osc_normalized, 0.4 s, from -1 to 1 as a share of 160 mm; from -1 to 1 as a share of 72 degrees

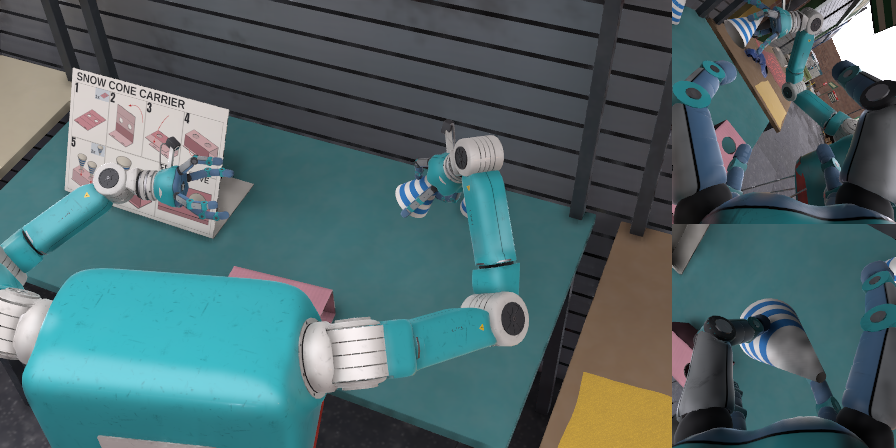R 542 -353 244, 43 44 -79, -32 -74 -59, 40, tips 0 -25 123, 80 0 119, 0 28 123, -82 0 119. L 442 42 298, 1 -100 1, 24 1 97, 104, tips 0 59 123, 58 0 123, 0 -58 123, -58 0 123. Base. Camera -785 -452 1536, 67 15 -72, 15 -99 -7

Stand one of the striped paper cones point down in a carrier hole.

[-0.246, 0.505, 0.152, 0.213, 0.005, 0.002, 0.60, 0.000, 0.000, 0.000, 0.000, 0.000, 0.000, 0.000, 0.000, 0.000, 0.000, 0.000, 0.000, 0.013, -0.136, 0.023, -0.002, -0.006, -0.001, -0.65, 0.000, 0.000, 0.000, 0.000, 0.000, 0.000, 0.000, 0.000, 0.000, 0.000, 0.000, 0.000, 0.000, 0.000, 0.000]
